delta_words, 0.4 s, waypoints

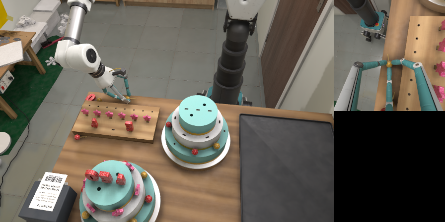R -207 799 689, 32 93 17, -47 31 -82, 16, tips 0 -15 199, 12 7 199, -12 7 199. Base. Camera 1638, -3 79 61, 100 4 0

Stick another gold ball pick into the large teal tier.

R right 2 up 32 near 3 tipaway 1 cw 3 close 16t500509497i489494496m512494495 B500500500
